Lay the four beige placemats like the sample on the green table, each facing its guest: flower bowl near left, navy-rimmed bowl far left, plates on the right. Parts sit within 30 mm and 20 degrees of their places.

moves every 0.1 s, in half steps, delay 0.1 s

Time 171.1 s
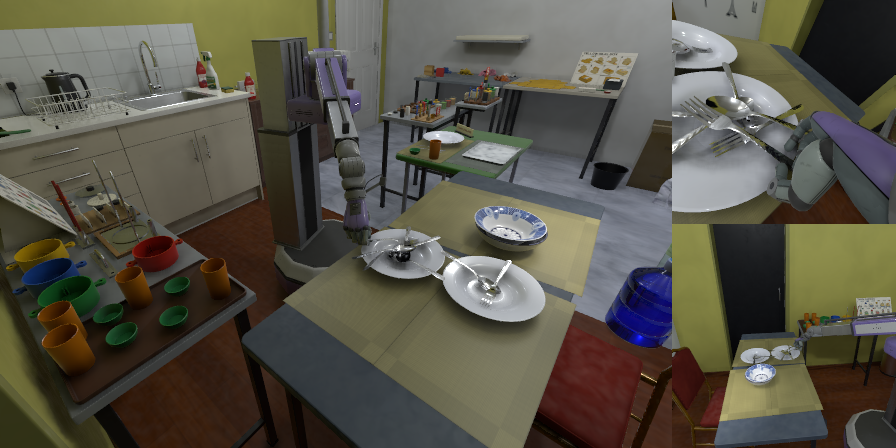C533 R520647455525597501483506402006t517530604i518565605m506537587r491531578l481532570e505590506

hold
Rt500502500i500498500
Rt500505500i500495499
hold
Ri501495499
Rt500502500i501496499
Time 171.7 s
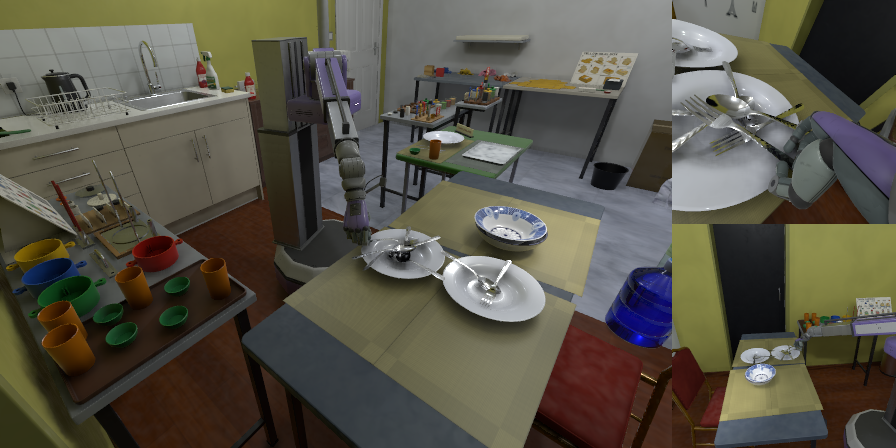C533 R520648455525597501483506402000t517534604i518561604m506537587r491531578l481532570e506591506

Rt500502500i501496499
Rt500502500i500496499
Rt500503500i500496499
Ri500500501
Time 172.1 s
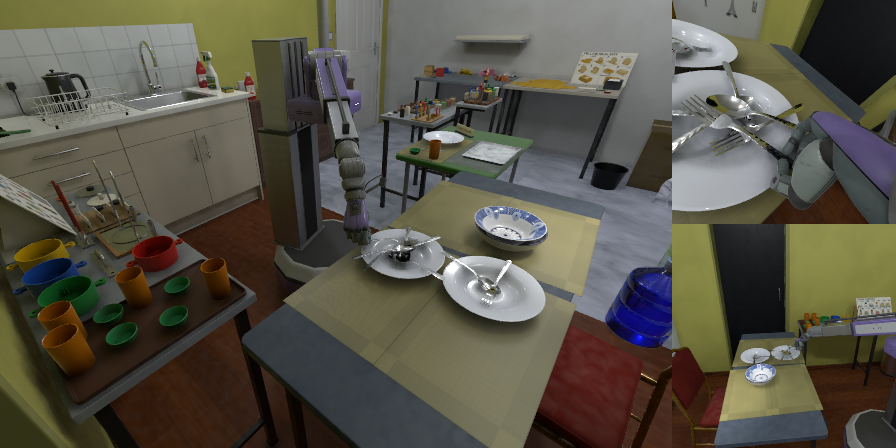C533 R520648455525597501483506402000t517536604i519556603m506537587r491531578l481532570e506591506

Rt501502498i501498499m500499499r500500499l501500499
Rt501503497i501497498m500498496r500499496l501500497
R500498500l502499497
R500490500m500498496r500499496l501499497
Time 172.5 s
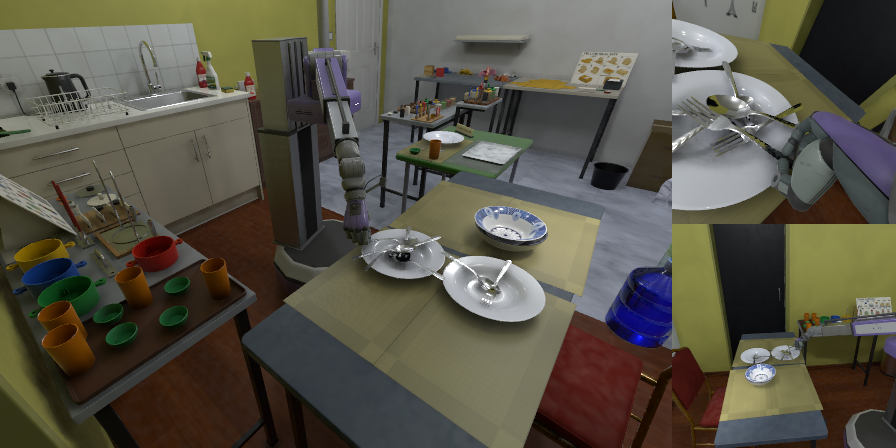C533 R520648455525597501483506402000t518537604i520556603m506535585r491531576l482532568e506591506

R500478500m500499496r500499496l501500497
R500466502
R500452502m500500497r500499496l501500498
R500444502
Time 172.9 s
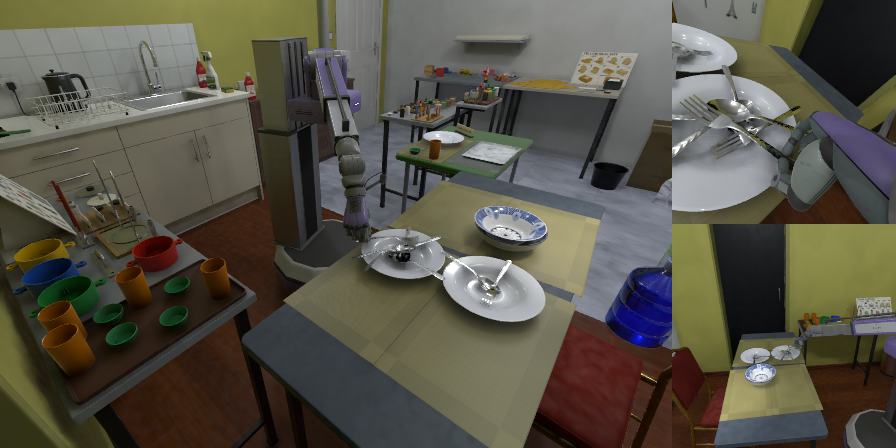C533 R520643455525597501483506402000t518537604i520556603m507534580r492530572l482531565e506586506

R500452502
R500466500
R500482500
hold
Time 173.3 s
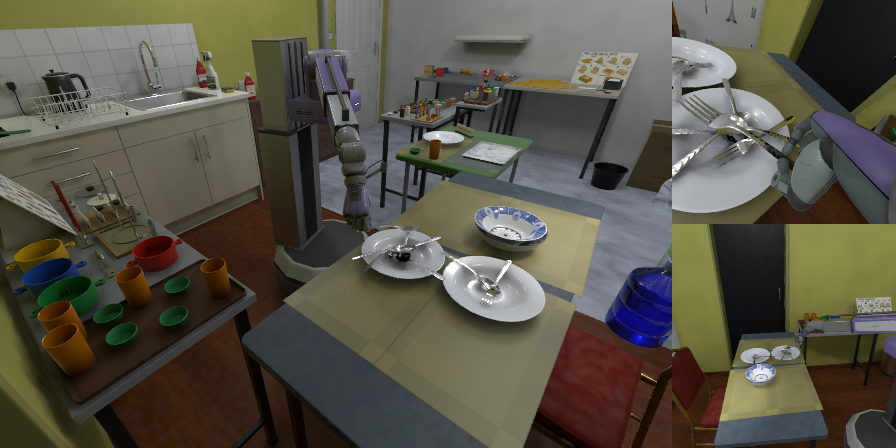C533 R520636455525597501483506402000t518537604i520556603m507534579r492529571l482531564e506580506

hold
R500498502
R509500510498502500500
R520502522498504500500
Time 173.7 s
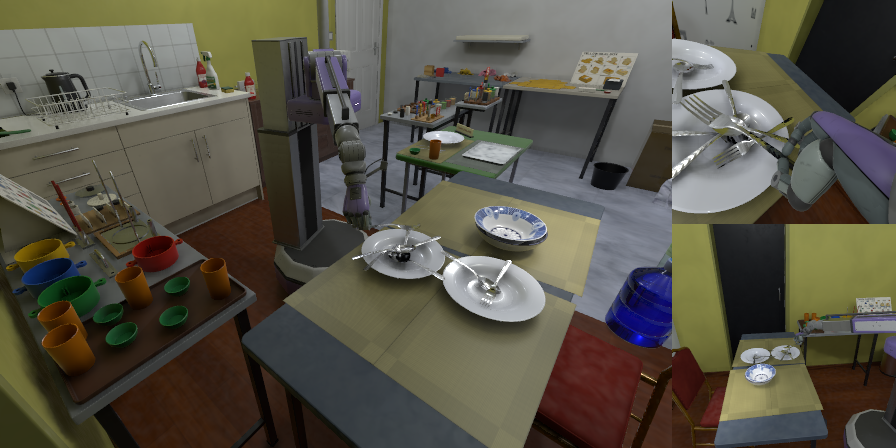C533 R520635455525597501483506402000t518537604i520556603m507534579r492529571l482531564e506579506

R540504540500508500500
R559506558500512502500
R575508573500516502500
R584510583500518502500
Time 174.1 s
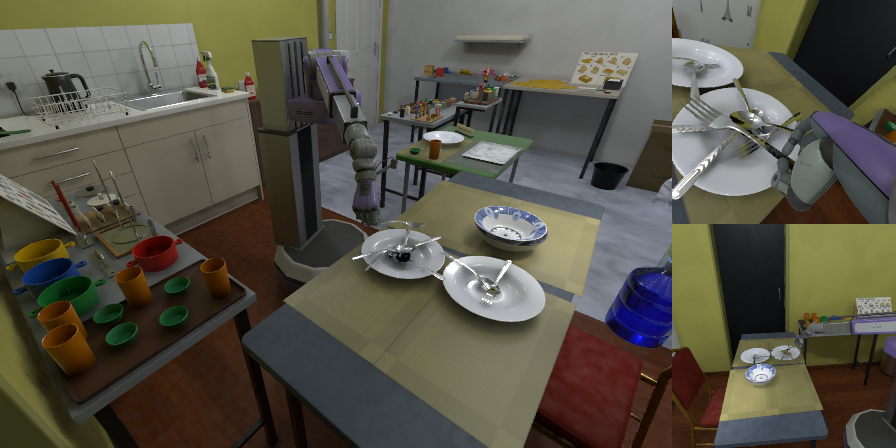C533 R531636465524597499475505403000t518537604i520556603m507534579r492529571l482531564e517581517

R586510586502520501500
R589510588502520501500
R591512587500520502500
R588512586500520502500
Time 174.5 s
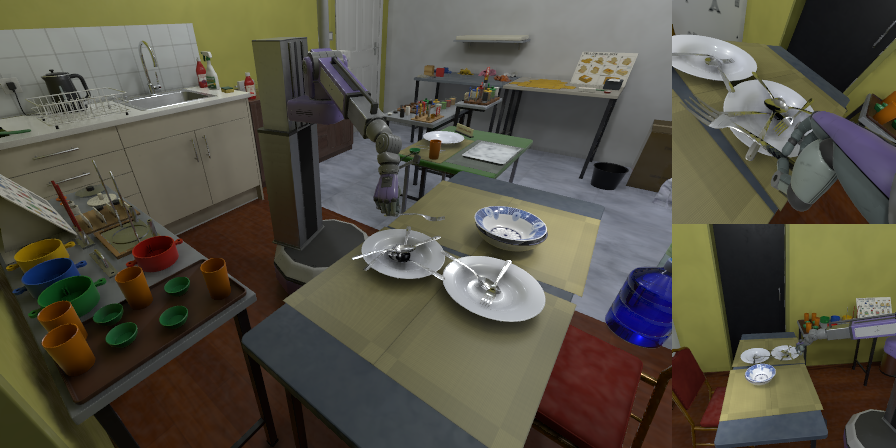C533 R549639482522597496462505407000t518537604i520556603m507534579r492529571l482531564e535582533

R589510588502520501500
R589510588502520501500
R589512588502520501500
R588514586502520501500
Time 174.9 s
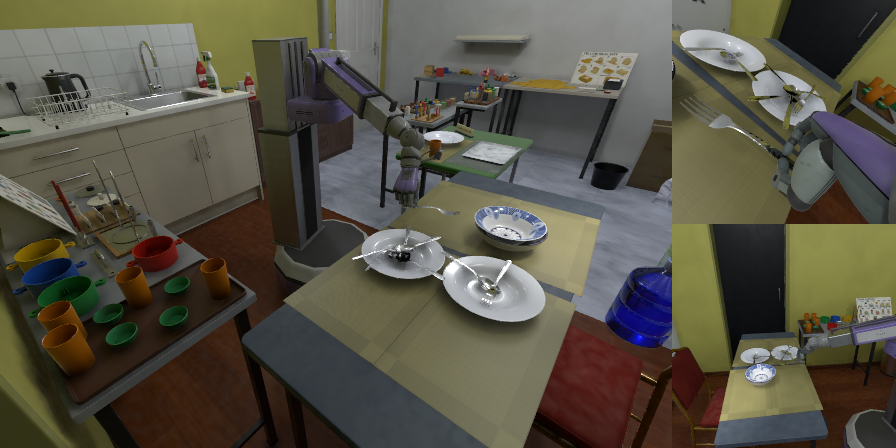C533 R566641498520598494450504414000t518537604i520556603m507534579r492529571l482531564e553584547

R583518581502520501500
R572524569502516501500
R553534551502512500500
R535542535502508500500
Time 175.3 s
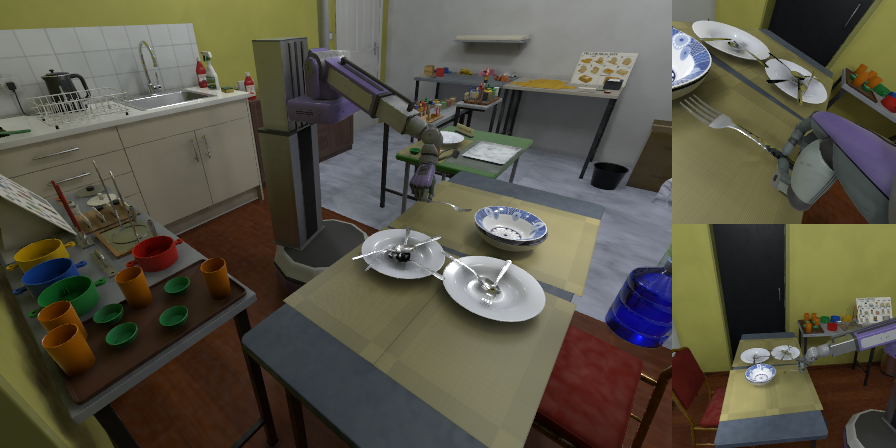C533 R581646512518598492440504420000t518537604i520556603m507534579r492529571l482531564e569588558

R519544518
R508540506
R500526500
R498516500t500502499
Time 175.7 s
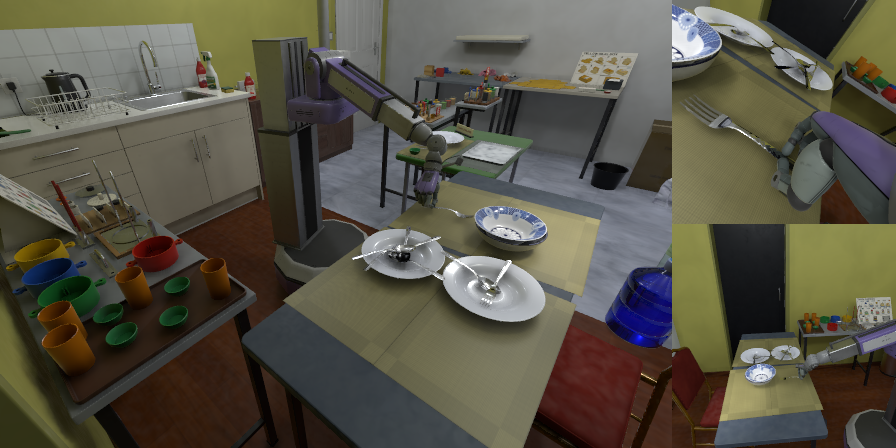C533 R583654515517598492439504421000t518537604i520556603m507534579r492529571l482531564e572593559

R498504500t500500498i500499499m500500501r500501501l501501502
Rt500497499i499504501m500501505r500501503l500500504
Rt500494501i499508502m500502507r500500505l500500505
Ri498508502m500501503r499500504l500500504
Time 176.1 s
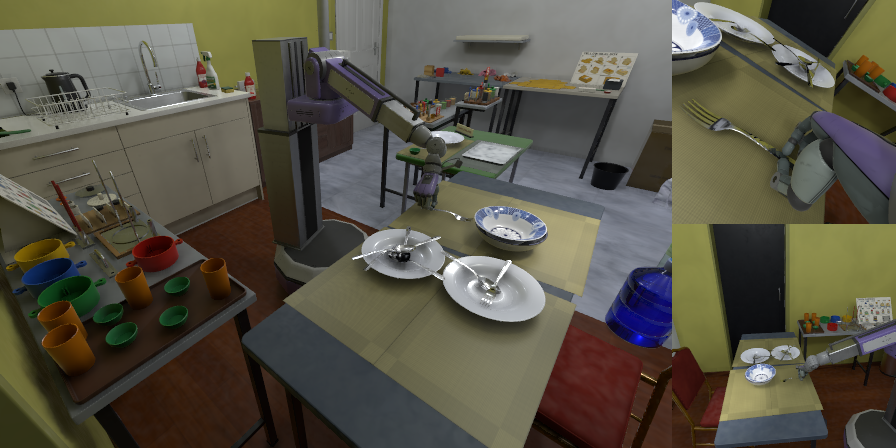C533 R583655515518598492439505421000t518534604i519560604m507535583r492530574l482531567e572595559

Rt500497501m500501503r499501503
Rt500499499l500501502
Rr500501501
hold
Rl500501501
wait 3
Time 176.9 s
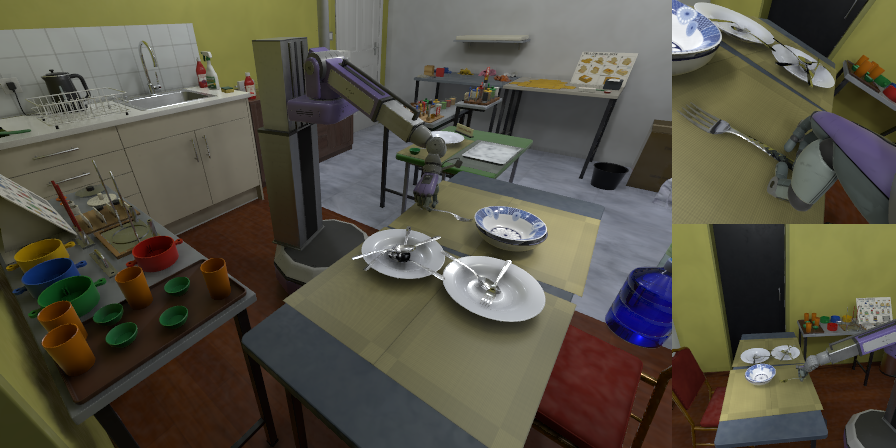C533 R583655515518598492439505421005t518531604i518565605m507536586r491531578l481532570e572595559

hold
R498500499
hold
hold
R498498500
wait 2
R500490500
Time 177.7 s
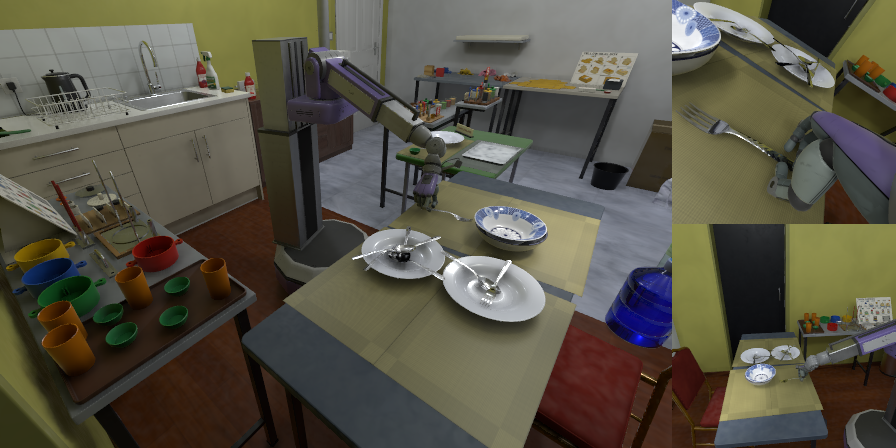C533 R583655514518598492439505421005t518531604i518565605m507536586r491531578l481532570e572595559

R498480500
R495466495
R487458487500496500500t500499500
R472456470500490500500i500501500
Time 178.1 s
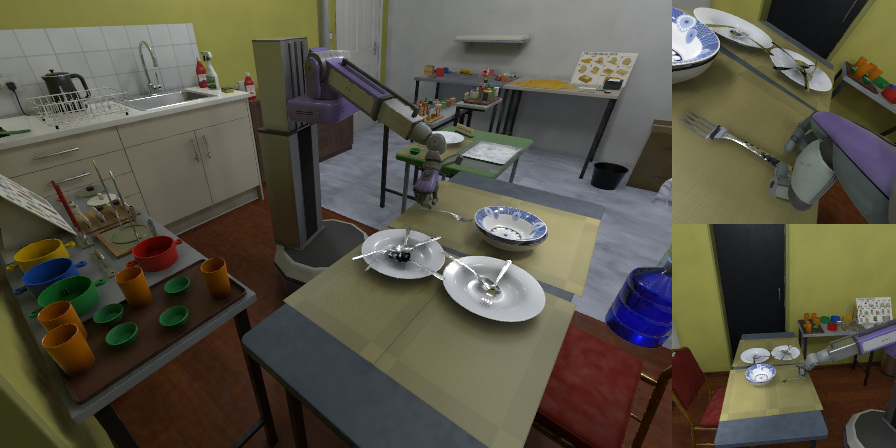C533 R582649513518598492439505421005t518531604i518565605m507536586r491531578l481532570e571591558

R456460453500486500500
R439470432500480500500
R428480421500476500500
R421486412500474500500
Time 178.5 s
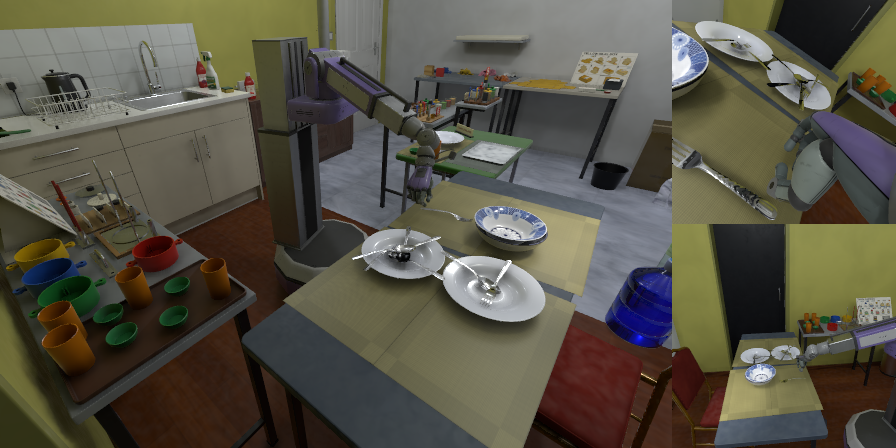C533 R573644504518598495448505415006t518530604i518566605m507536586r491531578l481532570e563586552

R419488410500474500500
R417490411500472500500
R417490411498472500500
R419490410498474500500
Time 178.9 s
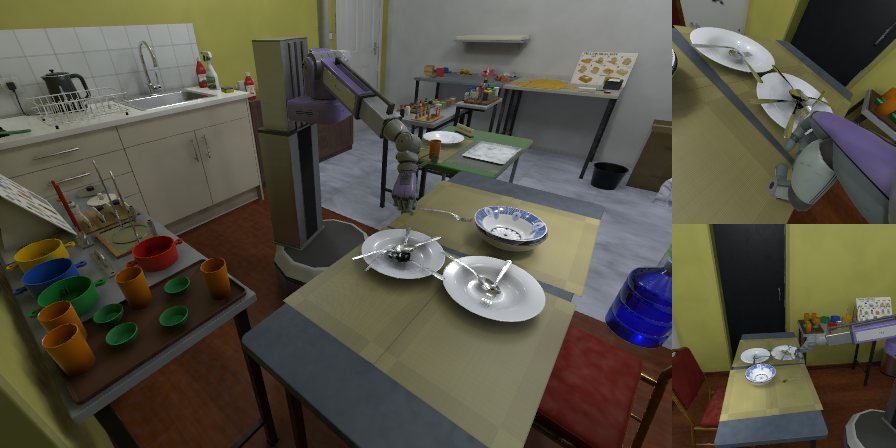C533 R557642486519598499465506407006t518530604i518566605m507536586r491531578l481532570e545584537

R419488410498474500500
R419488410498472500500
R419488410498472500500
R419490412500474500500
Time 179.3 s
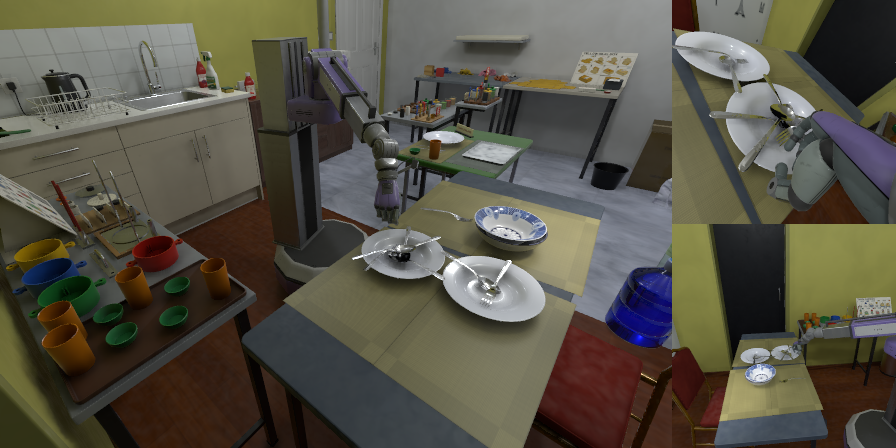C533 R539640467519598503485506401006t518530604i518566605m507536586r491531578l481532570e524583516

R419488412498474500500
R419488412498474500500
R421488412498472500500
R428490421500474500500
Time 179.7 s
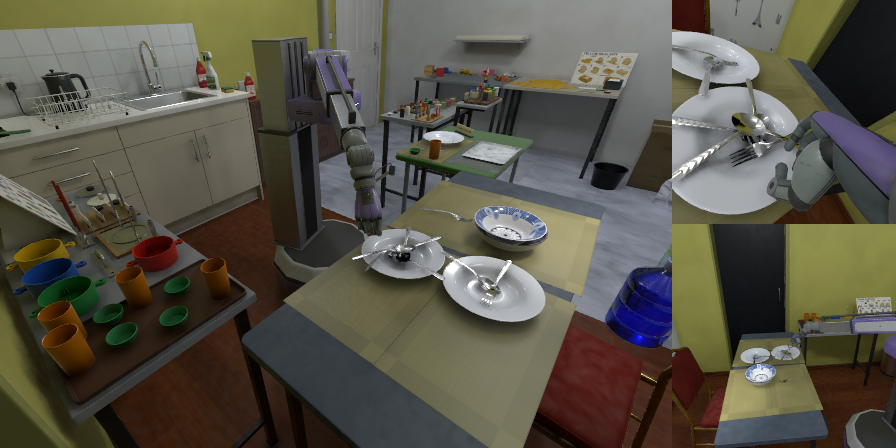C533 R525638451518598505501505400006t518530604i518566605m507536586r491531578l481532570e511582503

R439490434498480500500
R458492454498486500500
R475494473498492500500
R487498487500496502500
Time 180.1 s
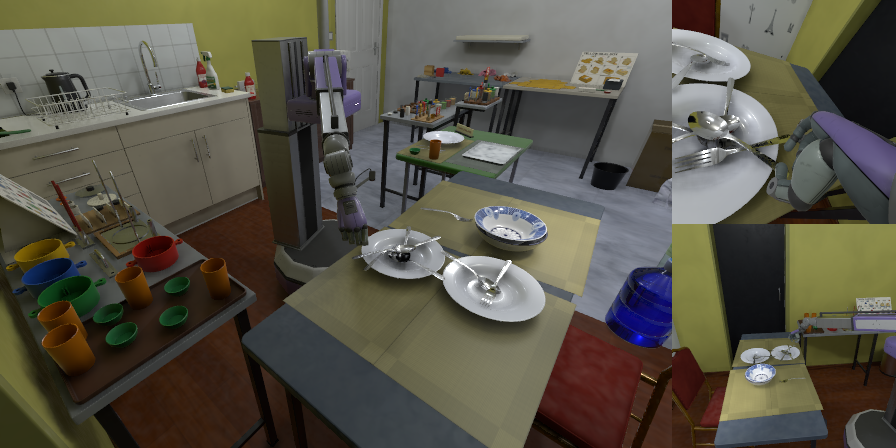C533 R514636439517598507514505401006t518530604i518566605m507536586r491531578l481532570e496581487

R495498495500498502500
hold
R500498502
hold
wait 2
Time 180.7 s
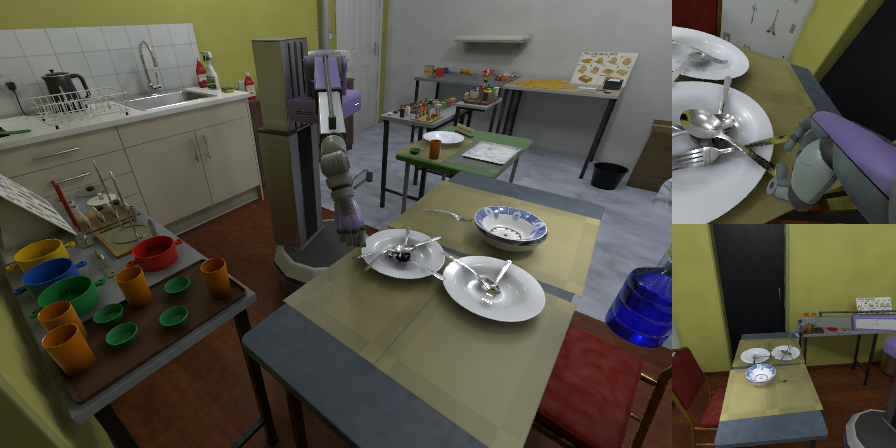C533 R513636438516598508515505401006t518530604i518566605m507536586r491531578l481532570e495581486

hold
R503498503
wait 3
R505504503
R513514503
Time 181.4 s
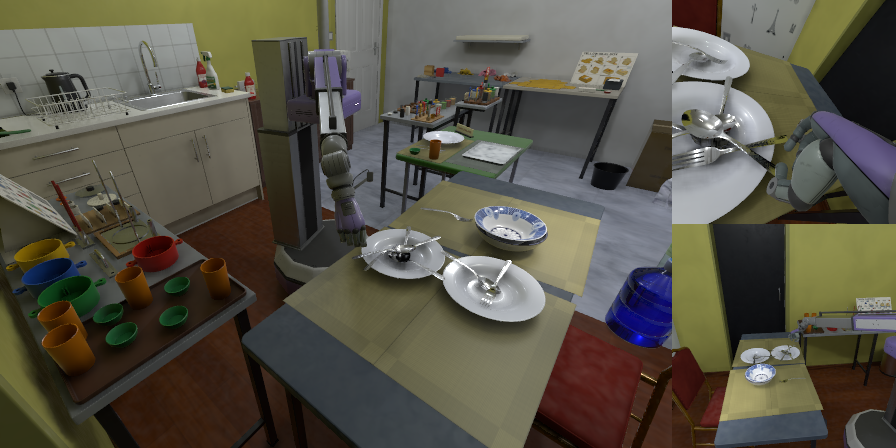C533 R513636438516598508515505401006t518530604i518566605m507536586r491531578l481532570e496581486

R524528505
R528538504
R524540505
R515536503
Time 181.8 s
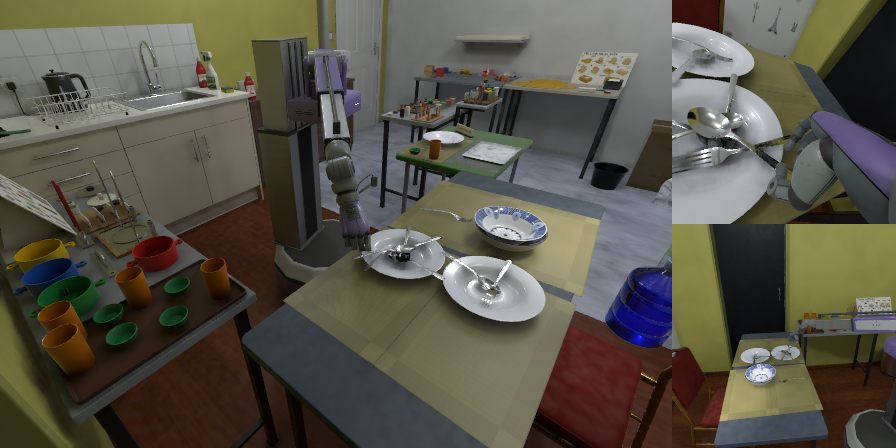C533 R518643439516598508515505401006t518530604i518566605m507536586r491531578l481532570e500587486

R507526502
R502516501
hold
hold
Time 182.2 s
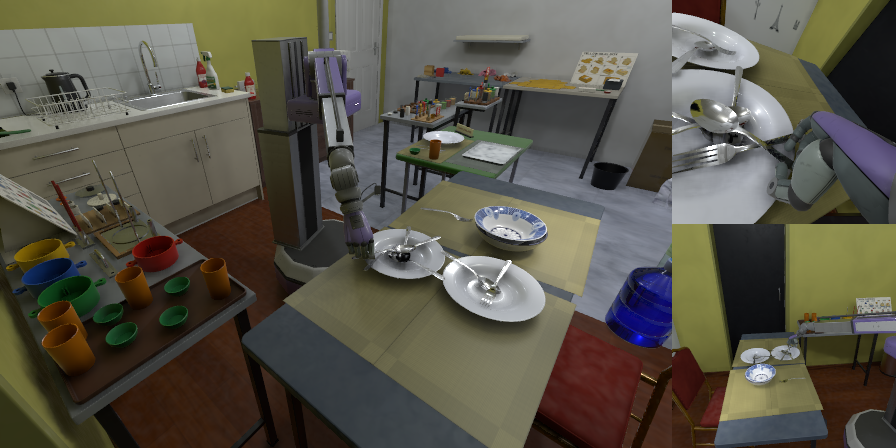C533 R519648439516598508515505401006t518530604i518566605m507536586r491531578l481532570e501591486

Rt500502500i500498499
Rt500505500i501495499
hold
Ri501495499
Ri501495499
